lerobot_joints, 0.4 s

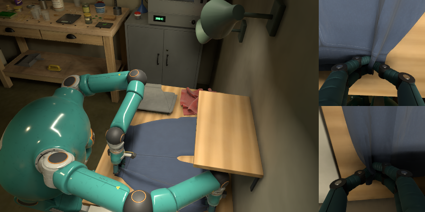R joints 112 65 -85 62 101 -81 -50, 657 -328 819, 4 2 -100, 31 95 4, 0, tips 0 -8 142, 12 8 144, -12 7 144. L joints 135 22 -88 114 -80 73 10, 286 -102 824, -1 1 -100, -31 -95 0, 1, tips 0 9 142, 12 -9 145, -12 -9 144. Torso joints 356. Base. Camera 358 -749 1783, 12 74 -66, 99 -14 3
{"right_j1.pos": 112.2, "right_j2.pos": 64.6, "right_j3.pos": -84.7, "right_j4.pos": 61.7, "right_j5.pos": 100.6, "right_j6.pos": -80.9, "right_j7.pos": -50.3, "right_grip.pos": 0, "right_thumb_x.pos": 0.0, "right_thumb_y.pos": -8.1, "right_thumb_z.pos": 142.3, "right_index_x.pos": 11.5, "right_index_y.pos": 8.3, "right_index_z.pos": 144.3, "right_middle_x.pos": -11.5, "right_middle_y.pos": 6.9, "right_middle_z.pos": 144.0, "left_j1.pos": 135.0, "left_j2.pos": 21.7, "left_j3.pos": -88.2, "left_j4.pos": 113.8, "left_j5.pos": -79.7, "left_j6.pos": 72.6, "left_j7.pos": 10.5, "left_grip.pos": 1, "left_thumb_x.pos": 0.0, "left_thumb_y.pos": 8.9, "left_thumb_z.pos": 141.9, "left_index_x.pos": 11.5, "left_index_y.pos": -8.7, "left_index_z.pos": 144.7, "left_middle_x.pos": -11.5, "left_middle_y.pos": -8.9, "left_middle_z.pos": 144.3, "t1.pos": 356.0, "forward.pos": 0.0, "left.pos": 0.0, "turn_left.pos": 0.0}

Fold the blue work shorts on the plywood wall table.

{"right_j1.pos": 113.4, "right_j2.pos": 67.2, "right_j3.pos": -83.8, "right_j4.pos": 66.2, "right_j5.pos": 99.3, "right_j6.pos": -79.8, "right_j7.pos": -47.9, "right_grip.pos": 0, "right_thumb_x.pos": 0.0, "right_thumb_y.pos": 13.8, "right_thumb_z.pos": 129.4, "right_index_x.pos": 11.5, "right_index_y.pos": -9.7, "right_index_z.pos": 135.4, "right_middle_x.pos": -11.5, "right_middle_y.pos": -9.0, "right_middle_z.pos": 136.3, "left_j1.pos": 136.2, "left_j2.pos": 23.3, "left_j3.pos": -86.3, "left_j4.pos": 114.3, "left_j5.pos": -77.5, "left_j6.pos": 74.1, "left_j7.pos": 9.7, "left_grip.pos": 0, "left_thumb_x.pos": 0.0, "left_thumb_y.pos": -13.0, "left_thumb_z.pos": 129.9, "left_index_x.pos": 11.5, "left_index_y.pos": 9.3, "left_index_z.pos": 136.2, "left_middle_x.pos": -11.5, "left_middle_y.pos": 8.5, "left_middle_z.pos": 136.4, "t1.pos": 356.2, "forward.pos": -0.1, "left.pos": 0.0, "turn_left.pos": 0.0}
